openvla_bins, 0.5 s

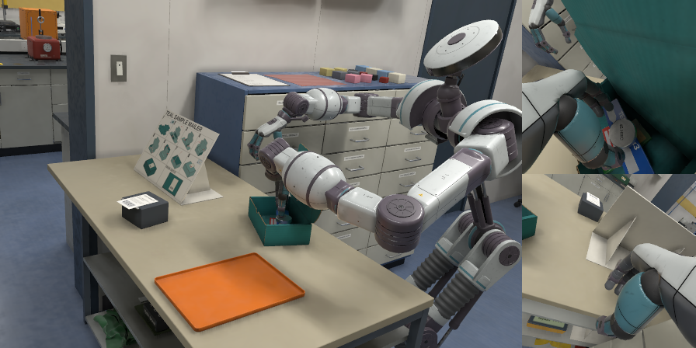R 16 -76 2069, -15 94 31, -91 0 -42, 50, tips 21 23 153, 30 93 155, 6 94 154. L 71 113 1707, -1 94 33, -5 33 -94, 69, tips 22 -13 153, 34 -103 155, 9 -103 154. Base. Camera 759, 9 -94 -33

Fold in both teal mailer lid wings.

128 128 128 128 128 128 108 128 128 128 128 128 128 128 128 128 92 90 105 128 128 128 148 128 128 128 128 128 128 128 128 128 128 128 128
